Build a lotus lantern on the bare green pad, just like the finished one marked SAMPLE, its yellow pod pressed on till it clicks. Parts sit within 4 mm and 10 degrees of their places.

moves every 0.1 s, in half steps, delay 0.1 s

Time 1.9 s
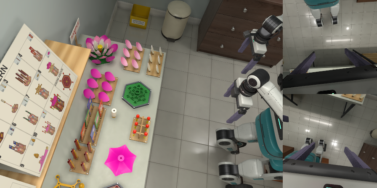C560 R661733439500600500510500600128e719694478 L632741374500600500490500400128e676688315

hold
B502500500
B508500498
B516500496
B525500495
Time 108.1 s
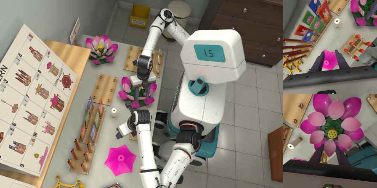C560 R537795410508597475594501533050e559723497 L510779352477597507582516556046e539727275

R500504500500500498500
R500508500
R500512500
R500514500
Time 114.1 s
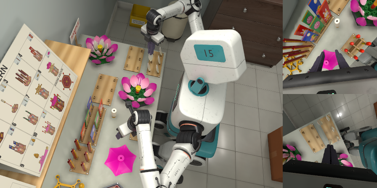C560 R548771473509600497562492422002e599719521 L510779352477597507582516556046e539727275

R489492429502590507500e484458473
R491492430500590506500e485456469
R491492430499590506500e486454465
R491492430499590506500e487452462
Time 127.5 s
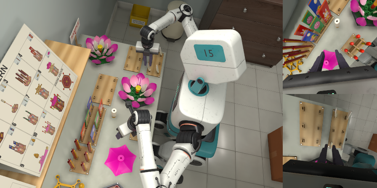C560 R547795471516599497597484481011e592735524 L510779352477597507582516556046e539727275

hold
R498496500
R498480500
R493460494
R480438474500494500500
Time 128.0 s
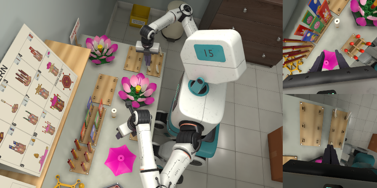C560 R547793471516599497597483481002e592735523 L510779352477597507582516556046e539727275

R465422450500488500500e442450462
R451426425500482500500e423444445
R440440410499476504500
R433460400500472506500
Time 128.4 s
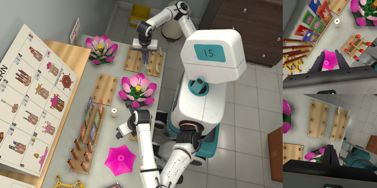C560 R540778461516599498598484489002e580725516 L510779352476597507582516556046e539727275

R428478395500470508500
R428502393499468510500
R434522396498466510500e433496415
R459546411499468506500
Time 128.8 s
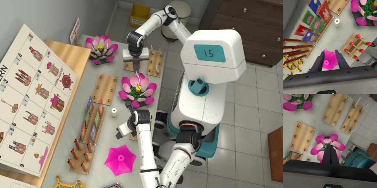C560 R525772439512599502599488512002e561720497 L510779352477597507582516556046e539727275

R487562429500472500500
R502560459499482498500
R508544485498492500500
R507524498498498500500
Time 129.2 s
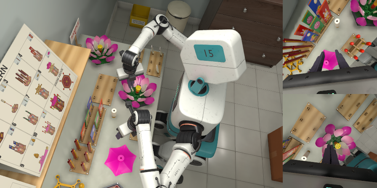C560 R520783423511599504594488531002e551723484 L510779352477597507582516556046e539727275

hold
hold
hold
R500502502
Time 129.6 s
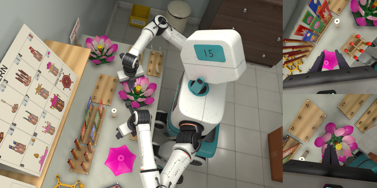C560 R521786423511599504594488532002e551725485 L510779352477597507582516556046e539727275

R500504502500498500500
R500508500
R500512500
R500516500
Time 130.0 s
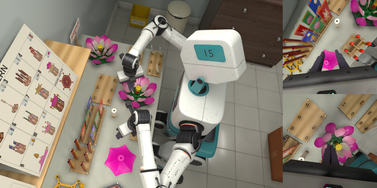C560 R521788423511599504594488533002e551725485 L510779352477597507582516556046e539727275

R500516500
hold
R500502500
hold
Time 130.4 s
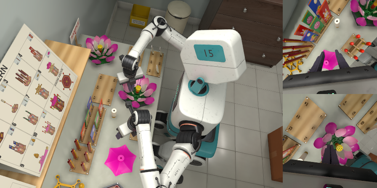C560 R521790423511599504594488533002e551727486 L510779352477597507582516556046e539727275

hold
R500500500500500500512
hold
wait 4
R498486500
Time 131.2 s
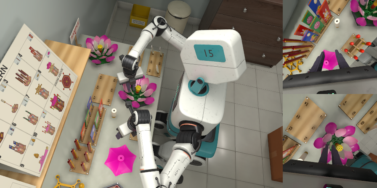C560 R521790423511599504594488533014e551727486 L510779352477597507582516556046e539727275

R496462499
R502436507500504500506
R513418522500510500500
R535424548500516500500
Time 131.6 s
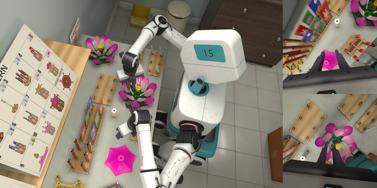C560 R521783423511599504594488532020e552723485 L510779352477597507582516556046e539727275

R563456578500526498500e561478576
R578490597501532496500e578496597
R583514602499532496500e588516601
R586526600500532494500e595528597
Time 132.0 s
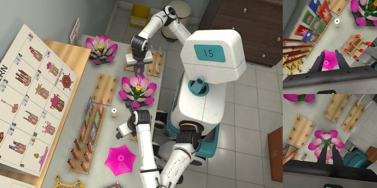C560 R533772439512599501598488515020e564719500 L510779352477597507582516556046e539727275

R586532600501532494500e602536586
R583536596501530494500e605542572
R579540588501528494500e608544561
R562542565501522494500
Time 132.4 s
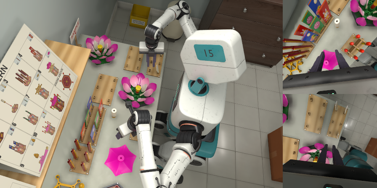C560 R551778460514599498599486491020e587726519 L510779352477597507582516556046e539727275

R535544534
R514534510
R504516501500502498500
hold
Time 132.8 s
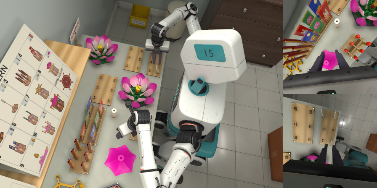C560 R560787469516599497597484482020e600733525 L510779352477597507582516556046e539727275

hold
R502512500
R502522499
R504528499
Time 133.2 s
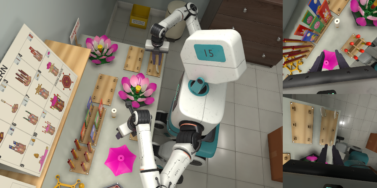C560 R560788469516599496597483481020e600734525 L510779352477597507582516556046e539727275

R504528499
R502522499
R502514499500500500480
R502506500
